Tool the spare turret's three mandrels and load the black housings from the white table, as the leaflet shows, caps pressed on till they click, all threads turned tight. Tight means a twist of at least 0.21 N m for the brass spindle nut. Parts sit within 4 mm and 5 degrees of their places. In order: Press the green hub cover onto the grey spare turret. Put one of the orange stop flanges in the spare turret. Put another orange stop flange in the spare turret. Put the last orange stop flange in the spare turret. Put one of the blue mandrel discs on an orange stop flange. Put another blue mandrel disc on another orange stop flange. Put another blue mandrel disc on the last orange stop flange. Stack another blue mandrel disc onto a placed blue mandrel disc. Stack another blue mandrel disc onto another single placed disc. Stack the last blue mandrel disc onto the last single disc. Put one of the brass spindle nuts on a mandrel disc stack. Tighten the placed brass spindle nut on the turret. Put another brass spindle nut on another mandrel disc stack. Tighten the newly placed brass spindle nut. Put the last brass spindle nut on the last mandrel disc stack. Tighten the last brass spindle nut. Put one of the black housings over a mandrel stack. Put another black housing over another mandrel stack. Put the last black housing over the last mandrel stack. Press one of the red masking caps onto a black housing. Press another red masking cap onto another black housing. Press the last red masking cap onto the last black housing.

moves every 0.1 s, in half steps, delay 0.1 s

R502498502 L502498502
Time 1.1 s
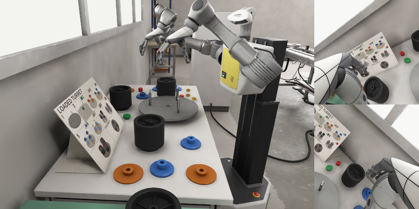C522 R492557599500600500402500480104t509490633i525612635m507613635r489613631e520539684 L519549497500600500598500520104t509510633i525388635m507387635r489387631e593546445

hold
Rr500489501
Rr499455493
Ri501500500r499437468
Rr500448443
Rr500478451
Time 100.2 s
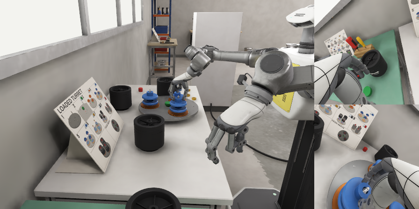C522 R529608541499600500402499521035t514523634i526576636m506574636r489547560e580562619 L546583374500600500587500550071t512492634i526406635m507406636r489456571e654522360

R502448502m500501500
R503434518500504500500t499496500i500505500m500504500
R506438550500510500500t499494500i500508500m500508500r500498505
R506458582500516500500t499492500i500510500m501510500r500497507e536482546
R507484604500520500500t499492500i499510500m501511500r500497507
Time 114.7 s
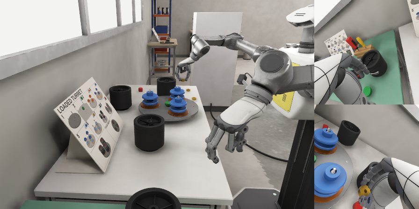C522 R539598605500600500403500525023t515530634i527568635m507570636r488547560e631548656 L546583374500600500587500550071t512492634i526406635m507406636r489456571e654522359

R460452412500462502500t503529490
R462462418500466502500t503529489
R475492443498476500500t503529489
R489520469498488500500t503529489
R498522490t503529489i497486495
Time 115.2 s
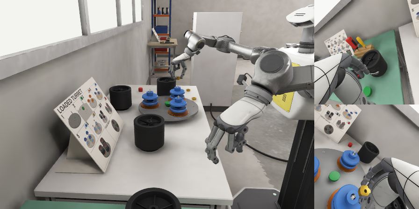C522 R531593588501600500400501500022t515530634i527568635m507570636r488547560e617552651 L546583374500600500587500550071t512492634i526406635m507406636r489456571e654522359

R502508500500498502500t503529489i497485495m499484493
Rt503529489
Rt503529489
Rt503529489
Rt503529490
Rt503529490
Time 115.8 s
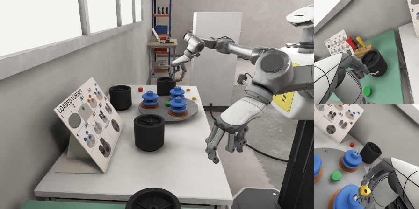C522 R531594588500600500400500499022t515531634i527568635m506570636r488547560e617553651 L546583374500600500587500550071t512492634i526406635m507406636r489456571e654522359

R504500502t503529489
Rt503529490
Rt503528490
Rt503528490
Rt503528490
R502506500t503528490
R504522498t503528490
R506530496498500500500t503528490
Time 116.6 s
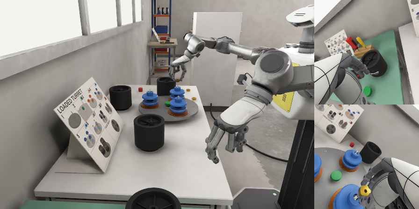C522 R531596588500600500400500499022t515530634i527568635m506570635r488547560e617554651 L546583374500600500587500550071t512492634i526406635m507406636r489456571e654522359

R506526498t503528490
R504520500t502528490
R502516500t502528490
R502512500t502528490
Rt502528490
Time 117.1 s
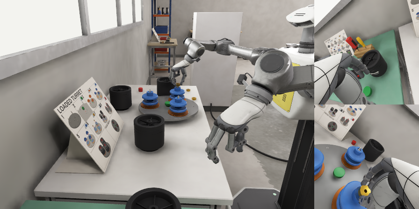C522 R532602587500600500400500499022t515530634i527568635m505570635r488547560e617556651 L546583374500600500587500550071t512492634i526406635m507406636r489456571e654522359

Rt502529490m501485494
Rt502529490
Rt502529490
R502500498500512500500t502529490
R502500498500534500500t503529490
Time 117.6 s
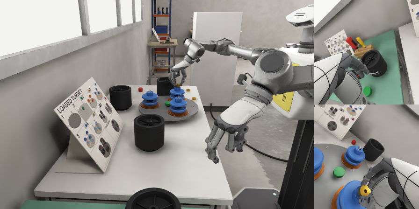C522 R532602588500600499400500502023t515530634i527568635m507570635r488547560e617556651 L546583374500600500587500550071t512492634i526406635m507406636r489456571e654522359

R502500498500560498500t503529490m499485494
R500500498500582498500t503528490i496486495
R500500498502594500500t503528490
R500500498502600500500t503528490e417498442
R500500498502600498500t503529489e417470434
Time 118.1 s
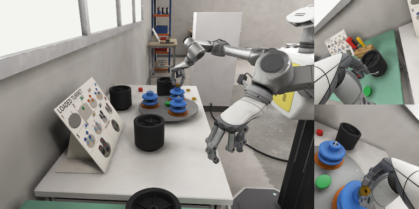C522 R531602588500600499426501567023t515530634i525568635m506569635r488547560e602556642 L546583374500600500587500550071t512492634i526406635m507406636r489456571e654522359

R500500498502600498500t503530489e423440428
R500500500502600498500t503530489i498485495e433428427
R500500500502600498500t503530489m500484493e441434427
R500500500502600498500t503530489e449438427
R500500502500600500500t503530489e457442430
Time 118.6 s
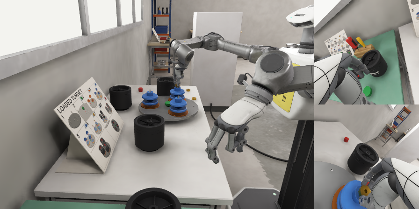C522 R531603588500600500506500600022t515530634i526568635m506570635r488547560e586540625 L546583374500600500587500550071t512492634i526406635m507406636r489456571e654522359

R502500502500598500500t502529489e467448436
R502500502500600500500t502529489e471454439
R500500502500600500500t502529489e476468449
R500498502500600500500t502529489
R502498504498598500500t502529489
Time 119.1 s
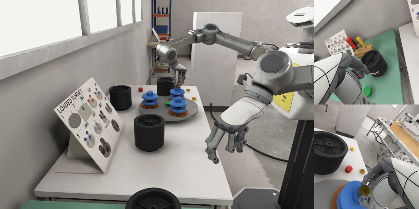C522 R531602588500600501581500558022t515531634i526569635m506570635r488547560e580531613 L546583374500600500587500550071t512492634i526406635m507406636r489456571e654522360

R502500504498598500500t502529489i497484494e496536510
R502500502498598502500t502529489
R504500502500600502500t502529489
R504500502498600500500t502529489
R504500502498600500500t502530489e530516547
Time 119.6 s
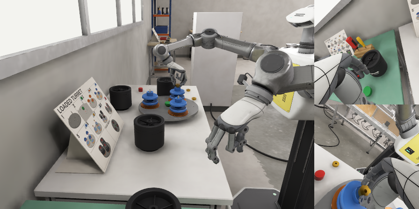C522 R531603588500600501597500474022t515530634i526568635m506570635r488547560e583538619 L546583374500600500587500550071t512492634i526406635m507406636r489456571e654522360

R504498502498600502500t502530488
R504498502498600502500t502530488i497484494
R504498502498600502500t502530488
R504498502498600500500t502531488
R504498500498600502500t502532488i497483494m500483493e571484558
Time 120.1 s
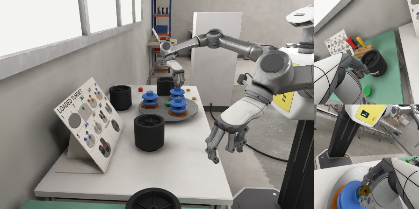C522 R532603588501600501540501408022t515530634i526568635m506570635r488547560e597538635 L546583374500600500587500550071t512492634i526406635m507406636r489456571e654522360

R504498500498600502500t503532488
R504498500498600502500t503532488
R504498500498598502500t503531488m499484493
R504498500498600502500t502531489i496484495
R504498500498600502500t502531489i496485495
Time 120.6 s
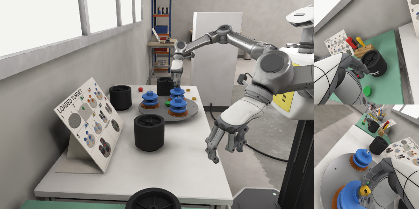C522 R532603588501600501454501411022t515530634i526568635m506569635r488547560e616531646 L546583374500600500587500550071t512492634i526406635m507406636r489456571e654522360

R502498500498590502500t502530489e532444496
R502498500500574502500t502530489
R502498500500550502500t502530489m501485494
R502498500500524502500t502530489
Rt502530489
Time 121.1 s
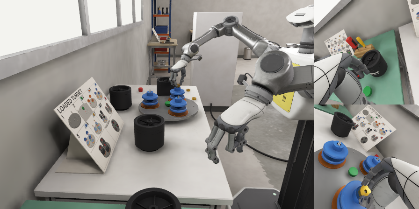C522 R532603588500600500414500449023t515530634i525568635m507570635r488547560e621519643 L546583374500600500587500550071t512492634i526406635m507406636r489456571e654522359

Rt502529490
Rt502529490m499485494
R502498500500496500500t501515496i499492498m500492497
R502498502500492500500t500501500i500500501m500499500
R500498504500478500500t500500499i500501500m500501500
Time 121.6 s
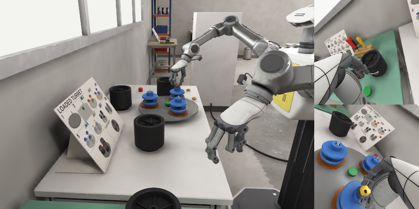C522 R532603588500600500415500447025t515529634i526569636m507570636r488547560e621520644 L546583374500600500587500550071t512492634i526406635m507406636r489456571e654522360

R500500504500460500500t500500499
R502500504500436500500t500500499i500501499m500501499
R502500504500410500500m500501500
R502500502500394500500t499496501i499504500m500505500
R502500500498388500500t499495501i499507500m500507500r500498505
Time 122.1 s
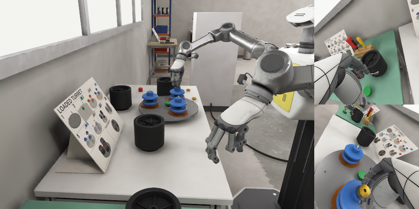C522 R531603588500600501464501407030t515527633i526573636m507573635r488547560e614533645 L546583374500600500587500550071t512492634i526406635m507406636r489456571e654522359

R502498500498388498500m500505500r500499505e410532452
R502498500500388498500t500499500i501503500r501499506
R500498498502386500500i501500500r501499505
R502500498502388500500m500499500r500499505
R502498500502388498500i500499500r500498504
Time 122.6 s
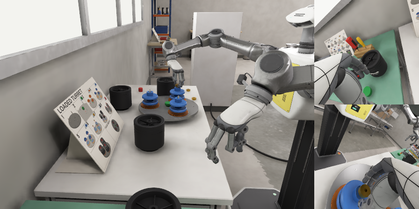C522 R531603588499600499560500420039t514524634i526578636m507578635r489544569e593539632 L546583374500600500587500550071t512492634i526406635m507406636r489456571e654522360

R502498500504388498500r500499502e426496416
R500498500506388498500
R500496498506388500500e453474428
R502496498504388500500e467448430
R502496500504388500500e483438441
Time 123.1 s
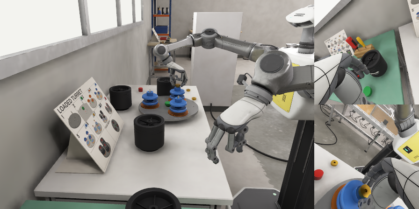C522 R531603588500600498600501508038t514524634i526578636m507577635r489543571e581534615 L546583374500600500587500550071t512492634i526406635m507406636r489456571e654521360

R502496504504386500500
R502496502504388502500
R502496504504388502500e514454493
R500496504502386502500
R500496502502388500500
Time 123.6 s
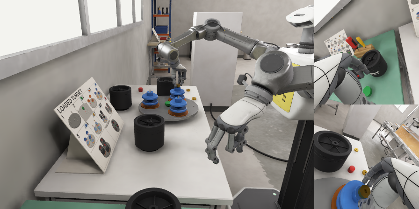C522 R531603588500600499546501589038t514524634i526578636m507577635r489543571e584521612 L546583374500600500587500550071t512492634i526406635m507406636r489456571e654522360

R502496500502388502500
R502498500502388502500
R502496502500388502500
R502498502500388502500
R502496502498388504500
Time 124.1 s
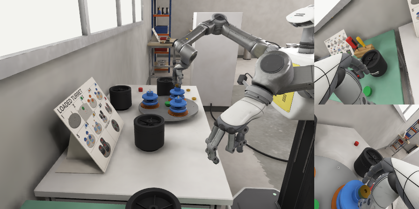C522 R531603588502600500449501586038t514524634i526578636m507577635r489543571e597516625 L546583374500600500587500550071t512492634i526406635m507406636r489456571e654522360

R502496502498388504500
R502496502498386502500e583518574
R504498502498398502500
R504498502498420504500
R502498502498448504500
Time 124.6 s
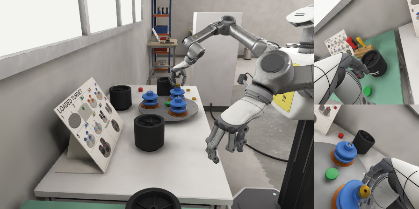C522 R532603588501600501401501511038t514524634i526578636m507577635r489543571e615520641 L546583374500600500587500550071t512492634i526406635m507406636r489456571e654522359

hold
R500496500496494502500
hold
hold
hold
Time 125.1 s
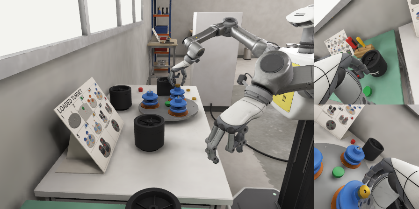C522 R531603588500600500400500501038t514524634i526578636m507577635r489543571e618521643 L546583374500600500587500550071t512492634i526406635m507406636r489456571e654522359

R502500502500506500500t500503500i500496500m500496500
R502498502500512500500t501504500i500494500m500495500
R502498500500514500500t501504500i500494500m500495500
R502498498500512500500t501504500i500494500m500495500
R502498500502512500500t499500500i500499500m500499500
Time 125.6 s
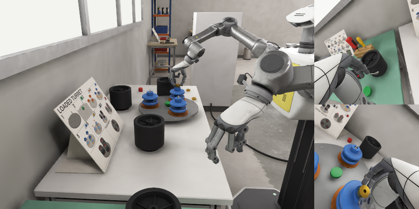C522 R531603588500600500400500510028t515527634i526571636m507571636r489543571e616521642 L546583374500600500587500550071t512492634i526406635m507406636r489456571e654522359

R502498500500516500500t501509498i499496498m500496498r500500499
R502498500500532500500t502520494i499491497m499492496r500500497e477486479
R502498500500550500500t503527491i498487496m499488495r500500497
R500498500502576500500t503529490i498486496m499487495r500500497
R500498500502598500500t503529489i498486495r500500497e421480432
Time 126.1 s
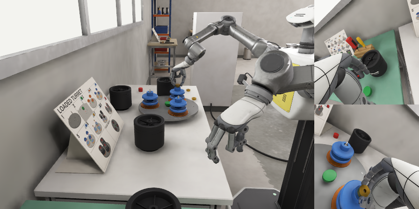C522 R532603588500600499411501546023t515529634i526569635m506569634r489543568e609518636 L546583374500600500587500550071t512492634i526406635m507406636r489456571e654522359

R498498500502610500500t503530489i498485495r500500497
R498498500502612500500t502528491i498486496m500490496r500501497
R498498500502612498500t502526492i498488497m500491497r500501497e422506422
R498498502502612498500t502523493i498490497m500492497r500501497
R500498502502612498500t501520494i498491497m500493497r500501497
